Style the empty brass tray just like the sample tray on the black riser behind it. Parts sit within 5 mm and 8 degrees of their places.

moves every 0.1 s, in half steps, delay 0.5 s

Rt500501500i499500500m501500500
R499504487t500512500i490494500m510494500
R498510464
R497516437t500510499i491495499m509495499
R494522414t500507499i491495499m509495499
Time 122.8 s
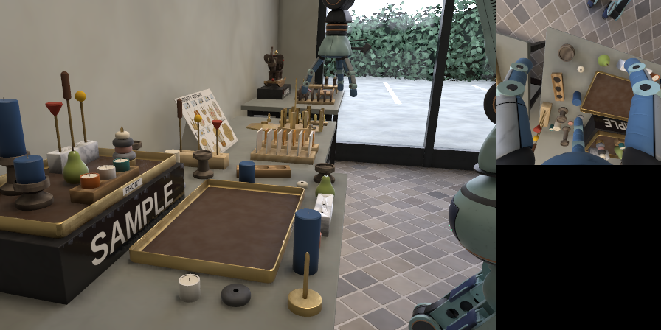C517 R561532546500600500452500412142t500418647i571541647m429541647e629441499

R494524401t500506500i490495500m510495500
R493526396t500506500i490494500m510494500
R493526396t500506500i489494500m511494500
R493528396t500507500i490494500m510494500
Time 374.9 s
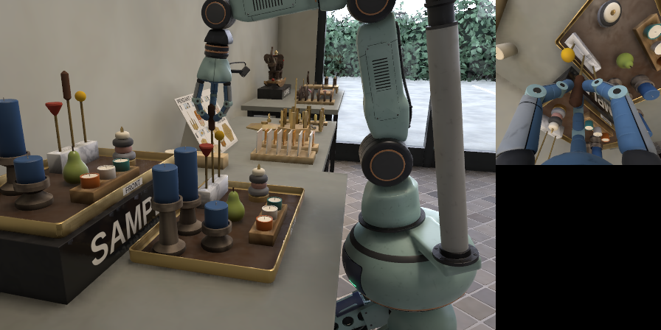C517 R475546512490599507503507400015t500483646i513508646m487508646e567476490

hold
R502500495t500502499i499499499
R507500490t500501500i499500500m501500500
R506500492t500499500i501501500m499501500
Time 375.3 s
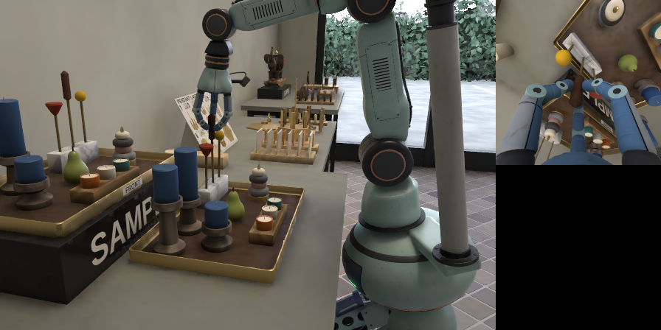C517 R476552511489599509503509400015t500483646i513508646m487508645e567476490

Rt500497500i503502500m497502500
Rt500495500i505503500m495503500
Rt500492500i507504501m493504501
Rt500494500m494503501
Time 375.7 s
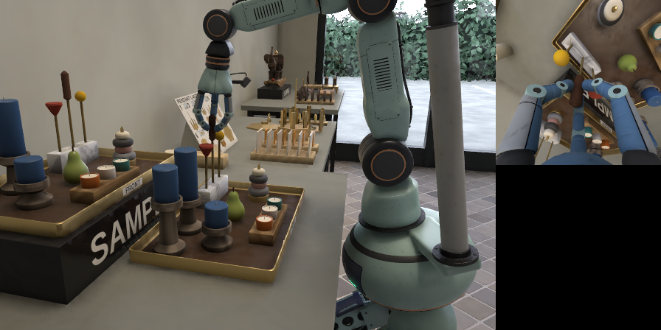C517 R476552510489599509503509400015t500483646i514507646m487508645e567475490

Rt500497500
R500498500t500495500i506504500m493503500
R500480500t500490500i510506500m489506500
R500458500
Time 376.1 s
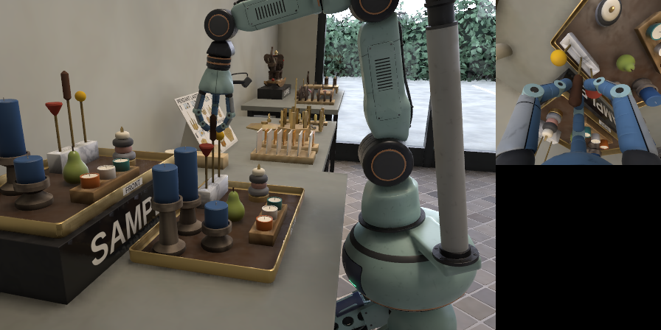C517 R477552510489599509503509400023t500479646i517510646m484510645e568475490

R500436500
R503420499
R512412497
R526410496
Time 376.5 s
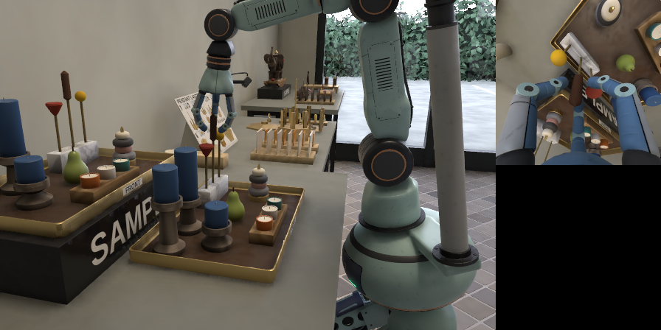C517 R477551510489599509503509400038t500472646i523513646m477513646e568475490

R536412494
R541416492
R543422491
R541430492
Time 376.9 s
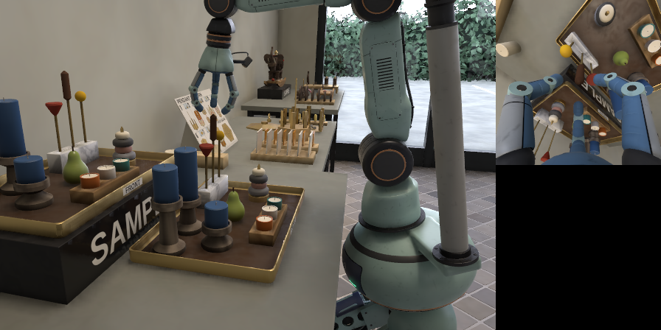C517 R477536509489599509503509400055t500465646i530518647m469518646e569475490

R533444495
R521462496
R510480498
hold
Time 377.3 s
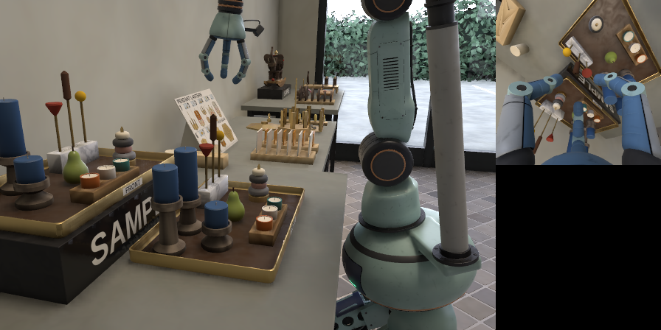C517 R485517508489599509503509400055t500465646i531518647m469518646e575474489

hold
hold
hold
hold
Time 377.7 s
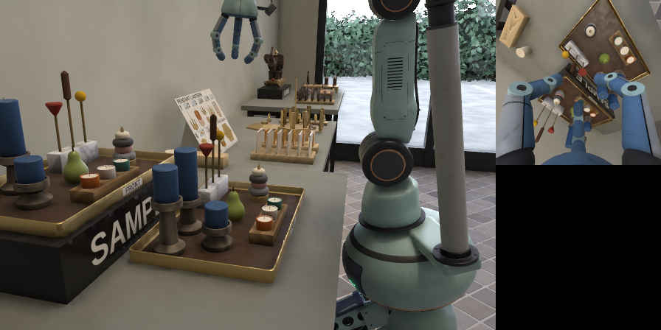C517 R491506507489599509503509400055t500465646i531518647m469518646e579474488

hold
hold
hold
hold
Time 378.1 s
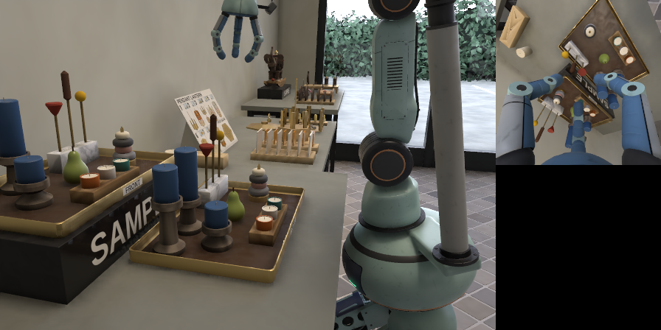C517 R491506507489599509503509400055t500465646i531518647m469518646e579474488

hold
hold
hold
hold
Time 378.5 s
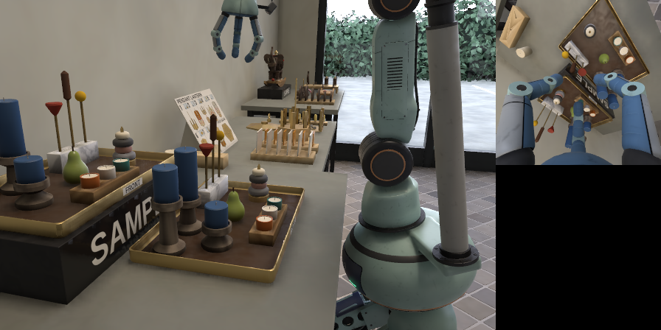C517 R491506507489599509503509400055t500465646i531518647m469518646e579474488

hold
hold
hold
hold
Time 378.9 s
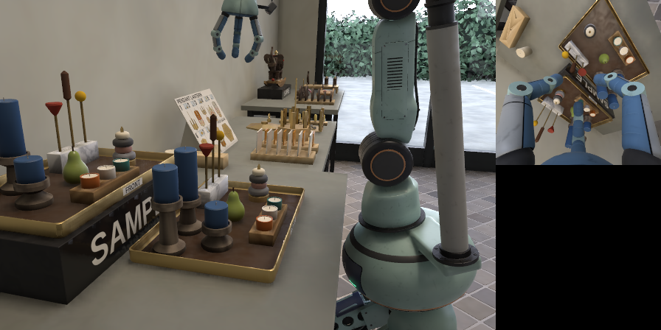C517 R491506507489599509503509400055t500465646i531518647m469518646e579474488

done
